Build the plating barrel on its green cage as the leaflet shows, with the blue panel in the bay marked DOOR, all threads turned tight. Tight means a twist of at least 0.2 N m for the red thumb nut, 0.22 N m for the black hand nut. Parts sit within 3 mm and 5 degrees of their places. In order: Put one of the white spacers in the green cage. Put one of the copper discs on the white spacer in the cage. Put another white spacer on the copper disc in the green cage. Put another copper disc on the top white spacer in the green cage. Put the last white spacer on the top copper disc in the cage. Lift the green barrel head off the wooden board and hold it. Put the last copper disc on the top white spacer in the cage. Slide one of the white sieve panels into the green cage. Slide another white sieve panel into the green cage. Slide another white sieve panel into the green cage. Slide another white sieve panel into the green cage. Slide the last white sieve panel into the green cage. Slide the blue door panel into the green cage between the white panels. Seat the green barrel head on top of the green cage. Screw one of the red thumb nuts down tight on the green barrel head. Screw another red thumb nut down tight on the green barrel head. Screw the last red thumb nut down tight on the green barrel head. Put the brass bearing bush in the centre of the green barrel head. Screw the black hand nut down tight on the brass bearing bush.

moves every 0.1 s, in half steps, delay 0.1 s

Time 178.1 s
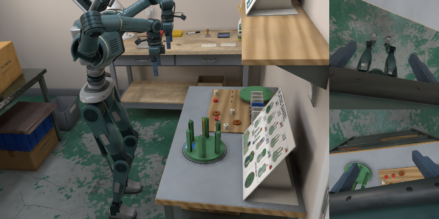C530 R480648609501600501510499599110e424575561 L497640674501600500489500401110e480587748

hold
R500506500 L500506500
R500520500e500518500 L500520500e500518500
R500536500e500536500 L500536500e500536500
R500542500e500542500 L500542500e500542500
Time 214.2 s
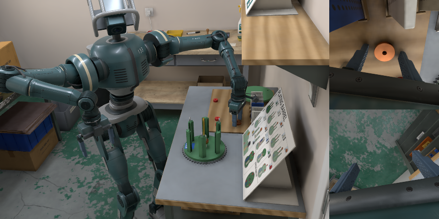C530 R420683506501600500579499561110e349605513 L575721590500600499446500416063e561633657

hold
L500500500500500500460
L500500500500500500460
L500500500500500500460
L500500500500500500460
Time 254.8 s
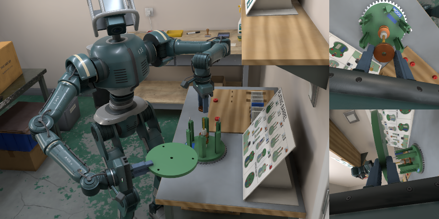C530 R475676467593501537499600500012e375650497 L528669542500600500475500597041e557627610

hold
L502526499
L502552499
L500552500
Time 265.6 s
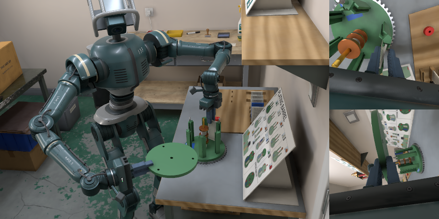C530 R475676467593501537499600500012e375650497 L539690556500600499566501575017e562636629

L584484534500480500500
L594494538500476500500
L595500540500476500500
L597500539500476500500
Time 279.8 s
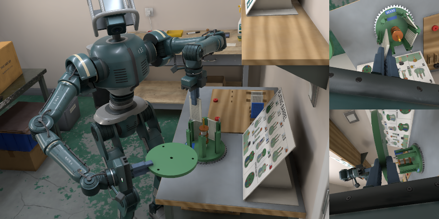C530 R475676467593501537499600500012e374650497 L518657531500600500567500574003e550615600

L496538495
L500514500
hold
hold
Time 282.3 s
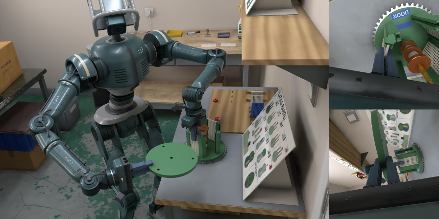C530 R475676467593501537499600500012e374650497 L517698529500600499567500574003e550636597

L500500500500500500513
hold
hold
hold
L500482500
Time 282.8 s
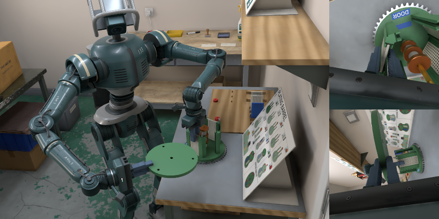C530 R475676467593501537499600500012e374650497 L517698529500600499567500574016e550636597

L500450500
L501422502500500500506
L499406503500498500500
L512410512
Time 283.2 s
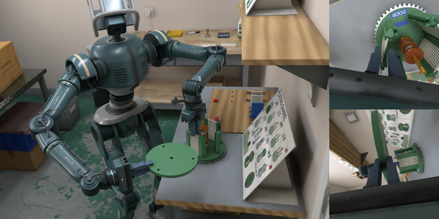C530 R475676467593501537499600500012e374650497 L517688530500600499567500574019e550631597

L535426531500496500500
L556452550500492500500
L569484564500486500500
L576506570500484500500
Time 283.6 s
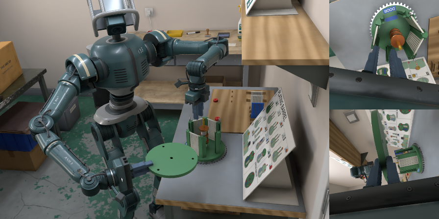C530 R475676467593501537499600500012e375650497 L524672536500600499564501577022e555624605

L577516569500486500500e530504585
L577516567502488499500
L576516570502488499500
L576518570500488500500
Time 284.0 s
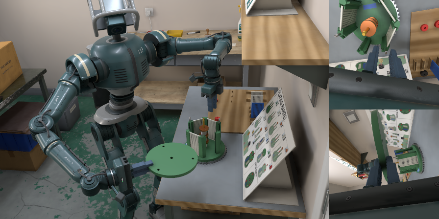C530 R475676467593501537499600500012e374650497 L541674551501600499556501583022e561625624

L576516570500488500500
L576516570500488500500
L575516568500488500500
L577516567502488499500
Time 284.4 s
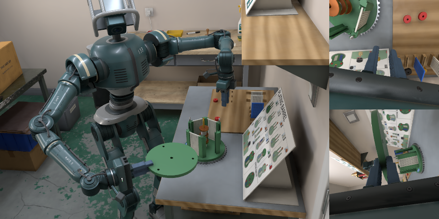C530 R475676467593501537499600500012e374650497 L557678567500600498548501588022e563628642

L577516567502488499500
L575516568500488500500
L575516568500486500500
L575516568500488500500
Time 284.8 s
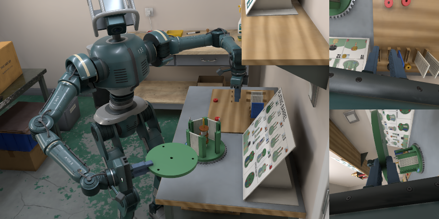C530 R475676467593501537499600500012e374650497 L574682582500600499539501592022e561630657

L575516568500488500500
L577516569500488500500
L577516569502488499500
L568516562502488499500
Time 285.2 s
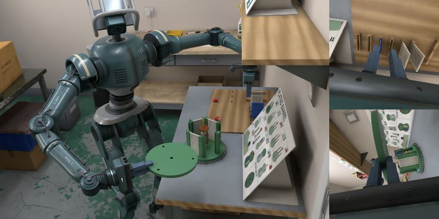C530 R475676467593501537499600500012e374650497 L591685597500600498530502595022e559631666

L558512554499490498500
L540508537499494498500
L518504516
hold
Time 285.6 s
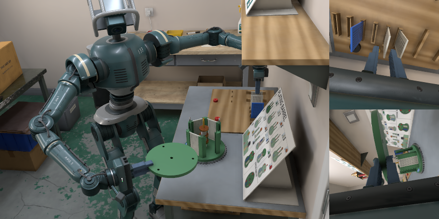C530 R475676467593501537499600500012e374650497 L604688609500600499523501597022e558632669

hold
hold
hold
L496524502500498500500
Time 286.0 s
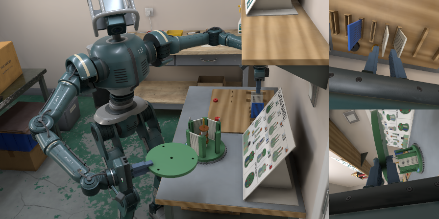C530 R475676467593501537499600500012e374650497 L604688609501600499523501597022e558632669

L495550504500496500500e501502502
L497558503e502502499
L500550500
L500528500
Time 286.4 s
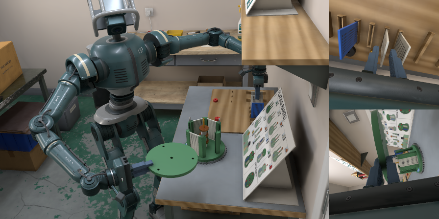C530 R475676467593501537499600500012e375650497 L604698610500600499521501598022e558632669

hold
hold
L500500500500500500478
hold
hold
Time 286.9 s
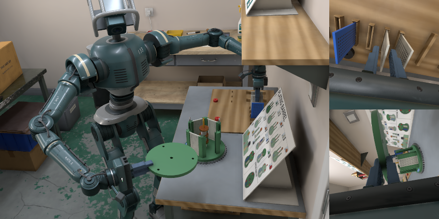C530 R475676467593501537499600500012e374650497 L604701610501600499521501598021e558633669

hold
hold
hold
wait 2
L500474500
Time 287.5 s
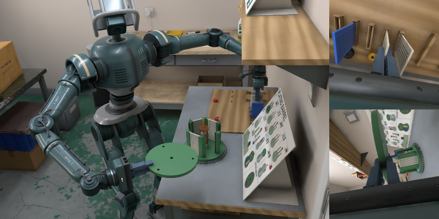C530 R475676467593501537499600500012e374650497 L604701610501600499521501598003e558633669

L500448500
L498432501500498500500
L497424499
L492414492500498500500
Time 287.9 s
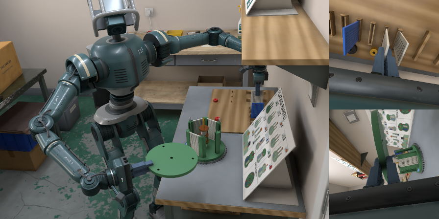C530 R475676467593501537499600500012e374650497 L604691610501600499521501598003e557632670

L482414479500496500500
L464430457500492500500
L447452438501488502500
L438470426501486502500
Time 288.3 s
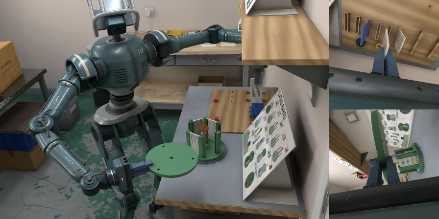C530 R475676467593501537499600500012e374650497 L599674605501600499517501598003e558629668

L434480422500484500500e512488458
L432484422500486500500e512486456
L432484422500488500500e511486450
L434486422500486500500
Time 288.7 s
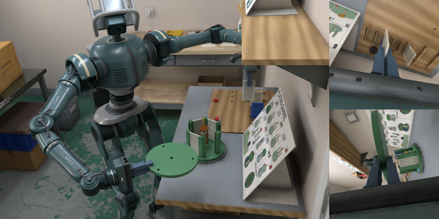C530 R475676467593501537499600500012e375650497 L585668588501600499506501600003e561626658

L434486422498486501500
L432484422499488503500
L432484422501486502500
L434486422500486500500
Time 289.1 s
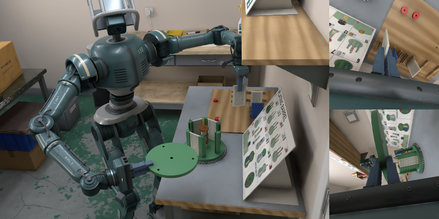C530 R475676467593501537499600500012e375650497 L570665571500600499496501600003e563624645

L434486422498488501500
L434484422498488501500e488478420
L435484423500486500500
L432484422500486500500
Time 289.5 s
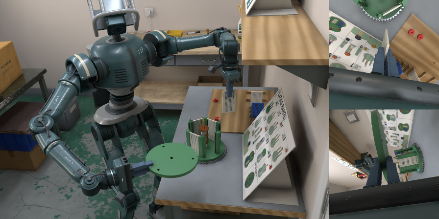C530 R475676467593501537499600500012e374650497 L556662553500600499486501599003e562621627

L434486422497486499500
L434490422497484499500
L438498426500484500500
L449514441500488500500
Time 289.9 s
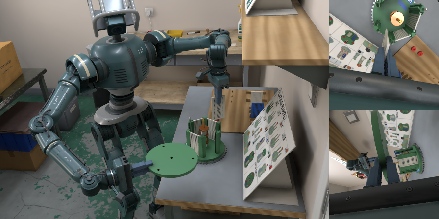C530 R475676467593501537499600500012e374650497 L541659536500600499475501597003e556618609

L466528460
L483522481
hold
hold
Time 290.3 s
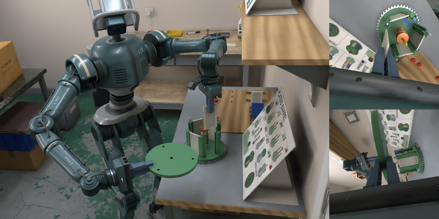C530 R475676467593501537499600500012e374650497 L533663526500600499470501595003e550619599

hold
L500520500
L501538502
L501536502
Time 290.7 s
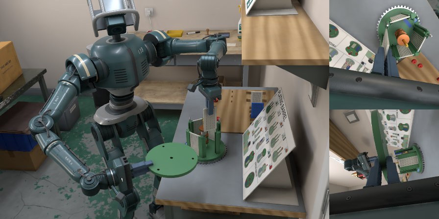C530 R475676467593501537499600500012e374650497 L533667526500600499470501595003e551621599

L500526500
L500520500
L500516500
L501510502
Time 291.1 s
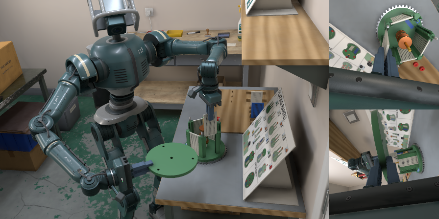C530 R475676467593501537499600500012e374650497 L533672526500600499470501595003e551623599

hold
hold
hold
L500528500
L500558500
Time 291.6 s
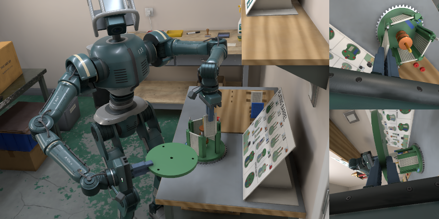C530 R475676467593501537499600500012e374650497 L533673526500600499470501595003e552623600

L500574500
L500578500
L500570500
L500558500
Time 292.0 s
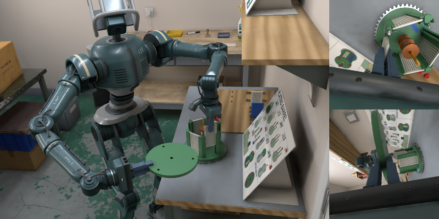C530 R475676467593501537499600500012e374650497 L533688526500600499470501595003e552631599

L500540500
L500526500
hold
L500504500
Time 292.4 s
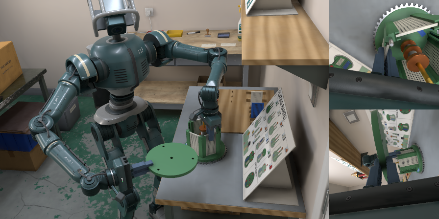C530 R475676467593501537499600500012e374650497 L533697526500600499470501595003e552635599

hold
hold
L500500500500500500513
hold
hold
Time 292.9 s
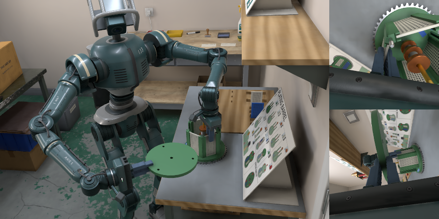C530 R475676467593501537499600500012e374650497 L533698526500600499470501595009e551636599

hold
L498494501
L501466502
L506438508498500501506
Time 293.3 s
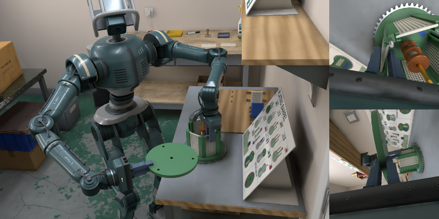C530 R475676467593501537499600500012e374650497 L533697526500600499470501595016e552635599

L524434531498504501500
L544442557500510500500
L557450572502512499500
L559456573503512501500
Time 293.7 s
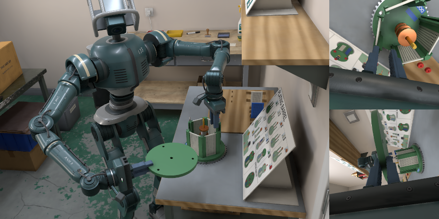C530 R475676467593501537499600500012e374650497 L540683535500600498474502597022e556629607

L560458574501512502500
L559460577500512500500e520478583
L562470578500512500500
L562480580502512499500
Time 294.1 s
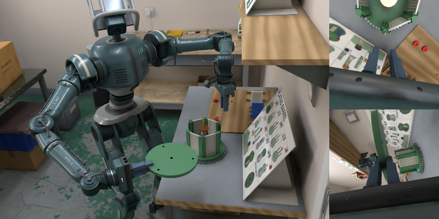C530 R475676467593501537499600500012e374650497 L553674552500600498484502599022e562625625

L564492579502514499500
L565502581500516500500
L566512583500514500500
L563520582502514499500
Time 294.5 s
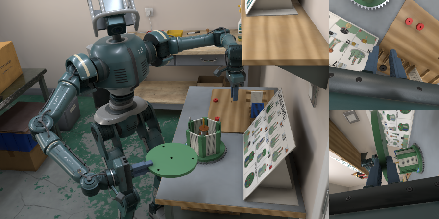C530 R475676467593501537499600500012e374650497 L568673570500600498495502600022e563626643

L562524578502514499500
L564526579500512500500
L564526579500512500500
L562526580500514500500
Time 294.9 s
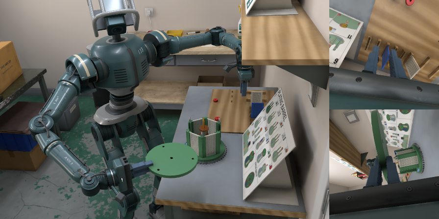C530 R475676467593501537499600500012e374650497 L582678588500600499504501600022e561629659

L562526580500514500500
L564524579502512499500
L565524581502512499500
L561524576499514498500
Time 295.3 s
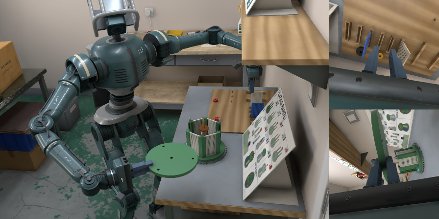C530 R475676467593501537499600500012e374650497 L597685607500600499516501599022e557631671

L553522569499512498500
L543518555500508500500
L524510531500506500500
hold
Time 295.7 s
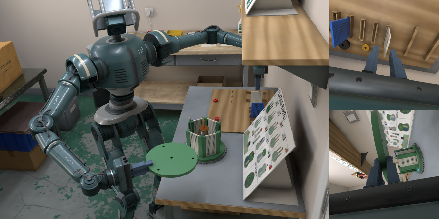C530 R475676467593501537499600500012e374650497 L607688619500600499523501597022e555632675

hold
hold
hold
hold
L498526501500498500500
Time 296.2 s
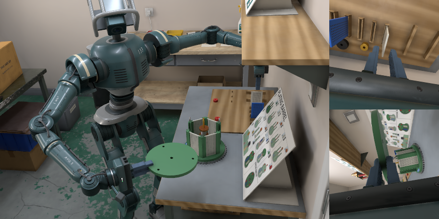C530 R475676467593501537499600500012e374650497 L606688619500600499523501597022e555632675

L497550503500496500500
L499558503
L499552503
L498532501
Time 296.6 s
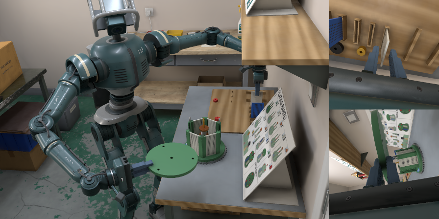C530 R475676467593501537499600500012e374650497 L606698620500600499521501598022e555633675

hold
hold
L500498500500500500478
hold
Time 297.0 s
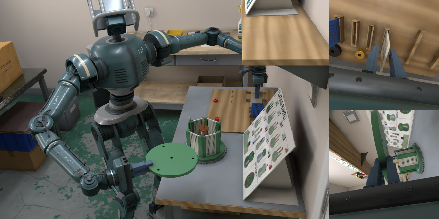C530 R475676467593501537499600500012e374650497 L606701620500600499521501598022e555633674

hold
hold
L500500500
hold
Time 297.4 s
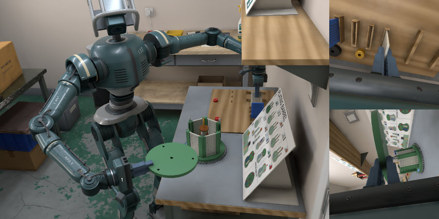C530 R475676467593501537499600500012e374650497 L606701620500600499521501598003e555633674

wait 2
L500474500
L499450498
L487448490500506500500
L474460479500514500500
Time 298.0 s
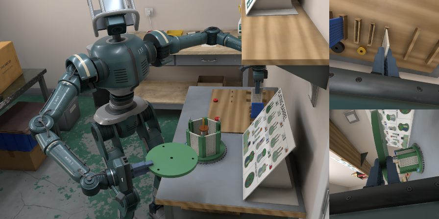C530 R475676467593501537499600500012e374650497 L606694619501600499522501598003e555633675

L457466466500524500500
L444470454500532500500
Re500500500 L434472448500534500500e503490492
L434474448501534502500
